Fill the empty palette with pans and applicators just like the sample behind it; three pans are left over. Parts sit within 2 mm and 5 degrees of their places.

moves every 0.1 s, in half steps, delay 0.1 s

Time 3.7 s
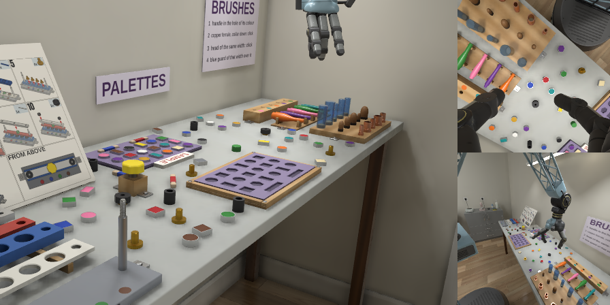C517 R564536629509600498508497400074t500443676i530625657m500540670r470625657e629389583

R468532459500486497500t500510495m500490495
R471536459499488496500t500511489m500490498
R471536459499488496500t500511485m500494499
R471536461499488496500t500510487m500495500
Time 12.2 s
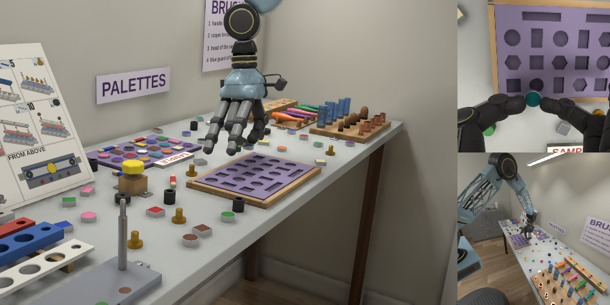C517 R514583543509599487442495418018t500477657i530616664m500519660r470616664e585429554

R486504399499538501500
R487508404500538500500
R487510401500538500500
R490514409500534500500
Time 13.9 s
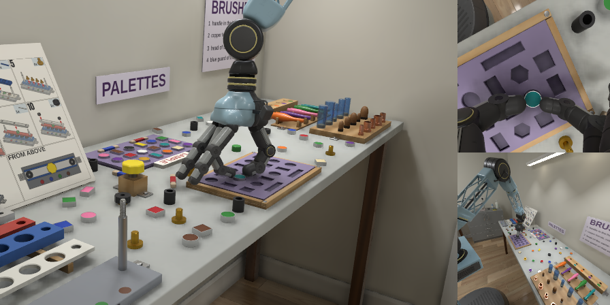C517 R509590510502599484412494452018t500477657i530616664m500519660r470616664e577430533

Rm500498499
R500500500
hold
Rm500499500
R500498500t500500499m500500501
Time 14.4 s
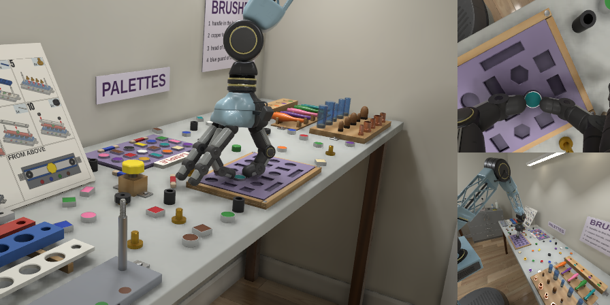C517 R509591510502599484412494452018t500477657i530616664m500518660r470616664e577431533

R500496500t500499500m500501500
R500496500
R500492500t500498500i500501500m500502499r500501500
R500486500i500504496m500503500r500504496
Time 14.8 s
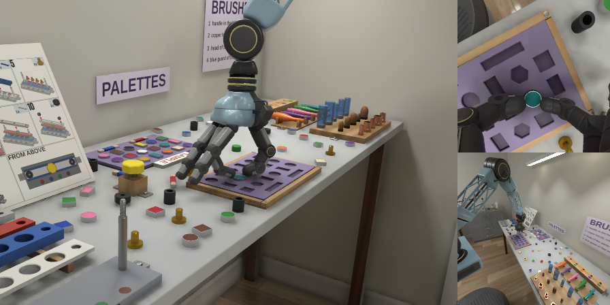C517 R509590510502599484412494452019t500477657i530616664m500519660r470616664e577430533

R494472494500504500500i500506495r500506495
R483462486497512500500
R466450471497524500500i500505496r500505496
R453446457494532500500t500500501i500505496r500505496
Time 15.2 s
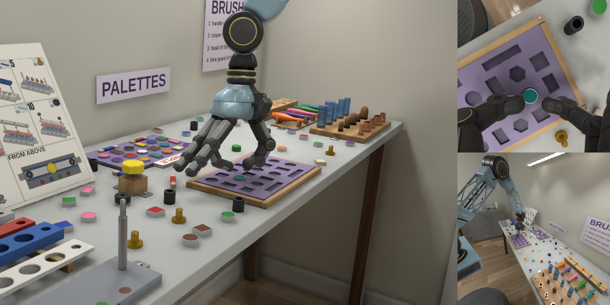C517 R508585509501599483411493455023t500475657i530619662m500522660r470619662e579428532

R443446444494536500500i500504496r500504496
R436454440494536500500
R430466437494536500500i500504497r500504497
R427478434493538501500i500505496r500505496
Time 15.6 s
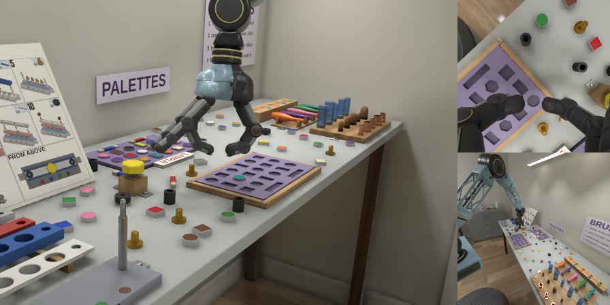C517 R497575499497598480403492478024t500475658i530621660m500522660r470621660e580426526

R426486432493538501500i500503497r500503497
R427494431494538503500
R427500431494536503500
R429506433493536504500i500503497r500503497
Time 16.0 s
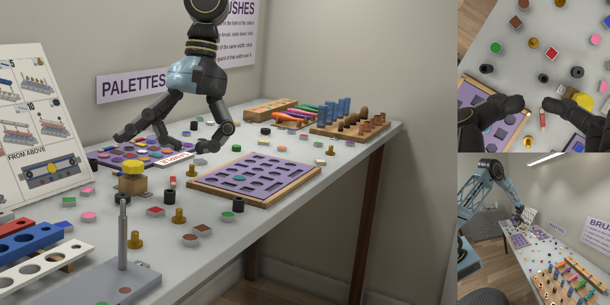C517 R482571485491597477400492504024t500475658i530623659m500522660r470623659e575431517

R427510434494538506500
R427514434494538506500
R427518431494538506500
R427522434494538506500
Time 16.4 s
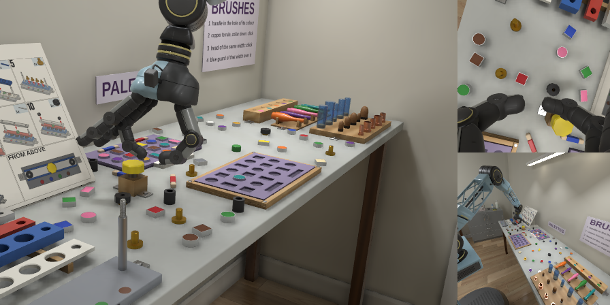C517 R467573471483596476405491530024t500475658i530622659m500522660r470622659e569438506

R429526435497538506500
R430530434497538506500
R430534434496538507500
R432538435496538507500
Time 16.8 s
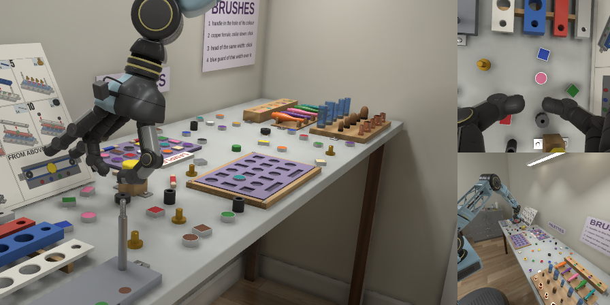C517 R452578458475595479417490554024t500475658i530622659m500522660r470622659e564448492

R439536443497534508500
R453534454498526507500
R468522473500518506500
R486510488
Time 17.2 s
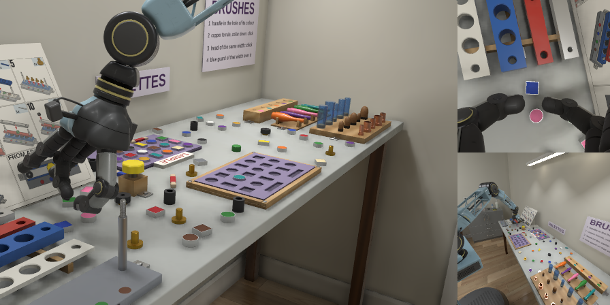C517 R440585446468593483432489572024t500475658i530622659m500522660r470622659e560462479

R496502499
hold
hold
R500520500499498501500
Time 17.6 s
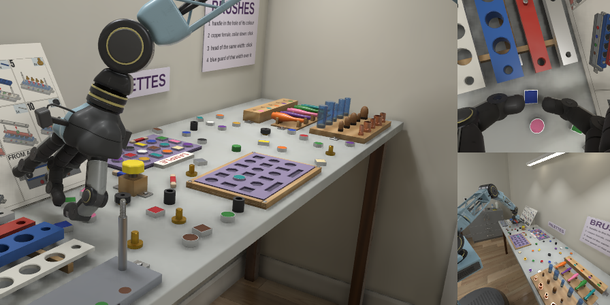C517 R438586445466593485435488575024t500475658i530622659m500522660r470622659e560464476

R500536500499496501500
R499542501500496500500
R499528501
R501512501
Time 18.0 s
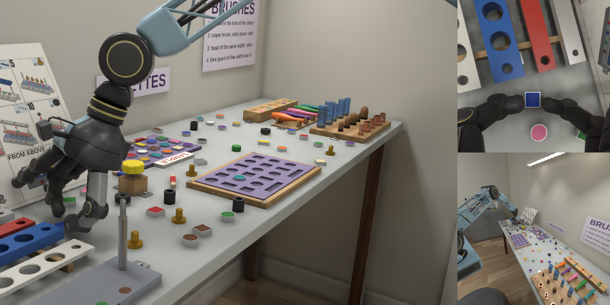C517 R437592445466593484433488573024t500475658i530622659m500522660r470622659e558467477

hold
hold
Rt500502500i500502498m500499500r500502498
Rt500505500m500495500
hold
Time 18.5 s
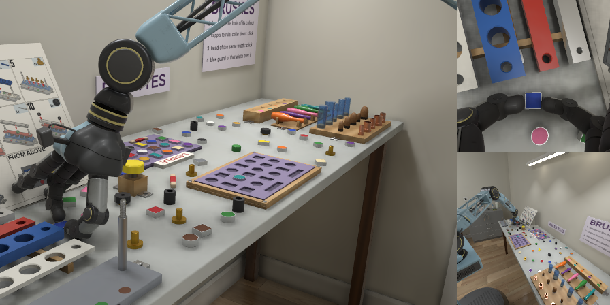C517 R438593445466593484433488573023t500476658i530622659m500522660r470622659e557468477

Rt500504500i500503497m500495500r500503497
Rt500500499i500503498m500498499r500503498
Ri500501499r500501499
Ri500499500r500499500
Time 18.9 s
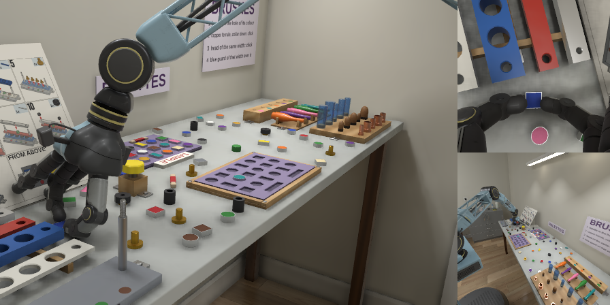C517 R438593445466593484433488573018t500478659i530622660m500519661r470622660e557468477

Ri500497503m500499499r500497503
Ri500495504r500495504
hold
hold
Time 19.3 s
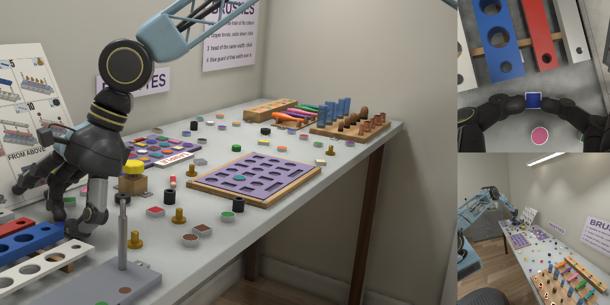C517 R438593445466593484433488573019t500477658i530618662m500519660r470618662e557468477

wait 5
Rt500501500i500499501m500498500r500499501
hold
hold
R500498500
R500494500
R500488500
R503482503t500502499
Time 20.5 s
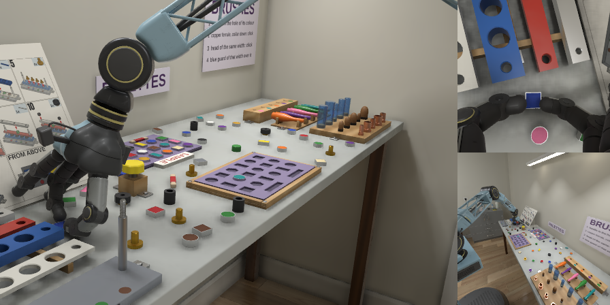C517 R438593445466593484433488573017t500478658i530616664m500518660r470616664e557468477

R514470517500498500500m500499499
R526458536499496499500
R542448557499494499500t500501500m500498499
R556446571499494499500
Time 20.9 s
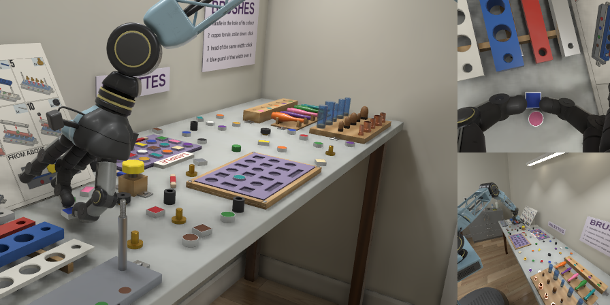C517 R441586449466592483432488572017t500478658i530616664m500518660r470616664e560462479

R564450583499494499500
R567458586499494499500
R567468589500494497500
R569476589500492497500
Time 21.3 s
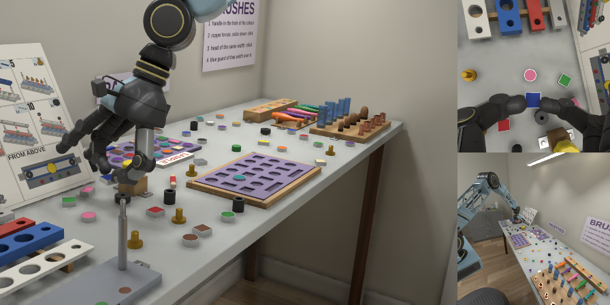C517 R454577466467592481429489570017t500478658i530616664m500518660r470616664e567445492

R571482590499492496500
R571488593499494496500
R571494593500494497500
R569496591500494497500
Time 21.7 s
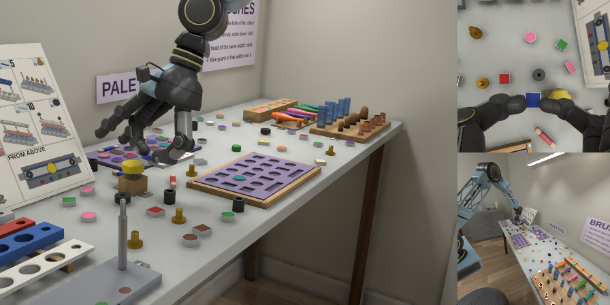C517 R468574484469593479426490566017t500478658i530616664m500518660r470616664e574433508

R569498591499492499500
R569502591497492497500
R571506593499494496500
R569508591499494496500
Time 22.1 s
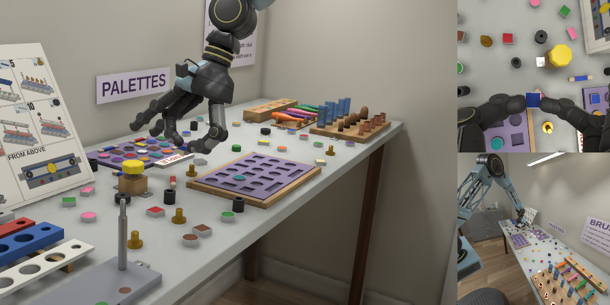C517 R482574502470593477422491562017t500478658i530616664m500518660r470616664e581426524

R571512590500494497500
R571514593499494499500
R571516590499494499500
R568520590499492499500
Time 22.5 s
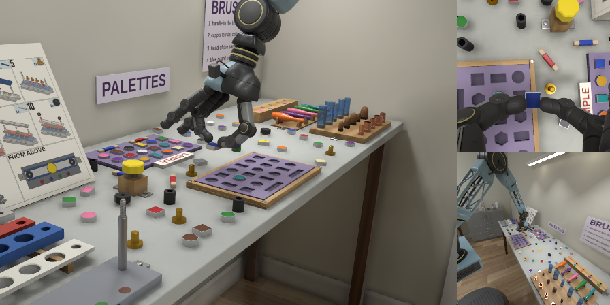C517 R497576520472593476420491559017t500478658i530616664m500518660r470616664e588422539

R568522590500492497500
R569524589499494496500e529502564
R569526589499494496500
R565530584499494499500
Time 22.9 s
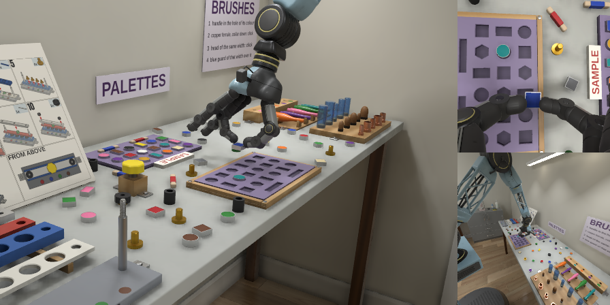C517 R511581538474593474417493556017t500478658i530616664m500518660r470616664e595422554

R554530573499494499500
R542524554
R522514529
hold
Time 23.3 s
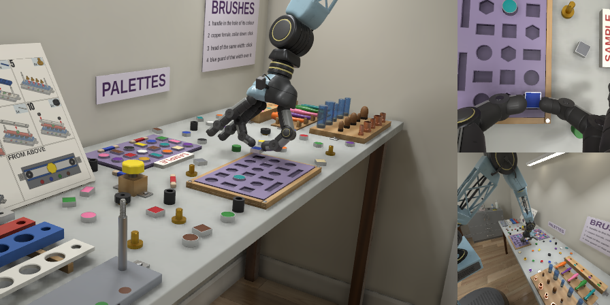C517 R521586552476593472415494553017t500478658i530616664m500518660r470616664e600424567

R500500500
hold
hold
R500510500
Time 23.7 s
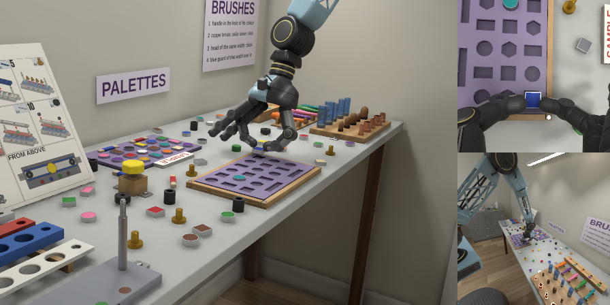C517 R522586552476593472415494553017t500478658i530616664m500518660r470616664e600424568

R500520500
R501524499
R501518499
R500508500
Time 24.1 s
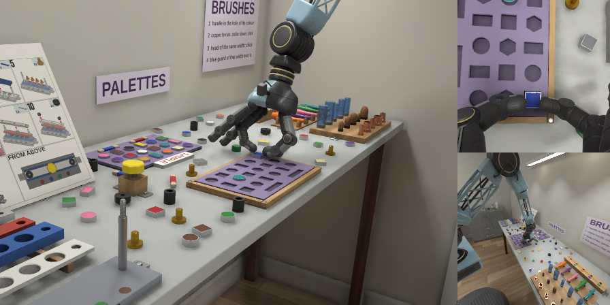C517 R522590552476593472415494553017t500478658i530616664m500518660r470616664e598426569

hold
hold
hold
Rm500499500
R500498500t500501500m500499500
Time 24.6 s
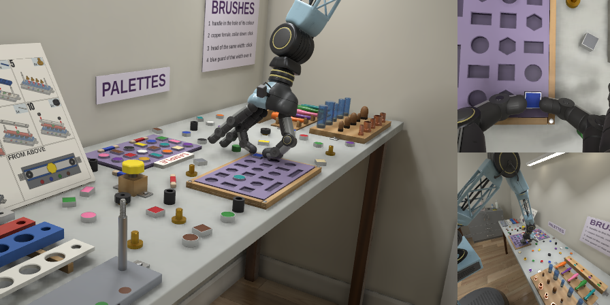C517 R522591552476593473415494553017t500478658i530616664m500518660r470616664e598427570

Rt500499500m500501500
R500494500
R500488500t500498500m500502500
R499480501501500499500t500499500i500504497m500502500r500504497
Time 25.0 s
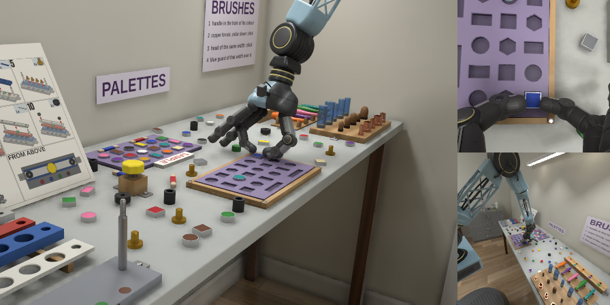C517 R522590552476593473415494553018t500477658i530616664m500519660r470616664e598427570

R486472514506502497500t500497500i500506495m500504500r500506495
R470468529509504494500t500498500i500506494r500506494
R448470547513508493500i500505496r500505496
R436474560516510490500i500504497r500504497
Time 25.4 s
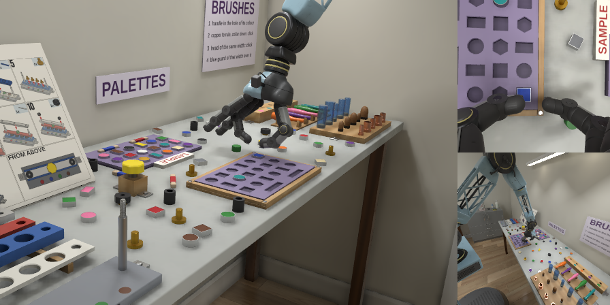C517 R518584556478595477416494554024t500475658i530621660m500522660r470621660e598423564

R428482567517510489500
R427490571519510488500
R425498573519510488500
R425506570519512488500i500501499r500501499
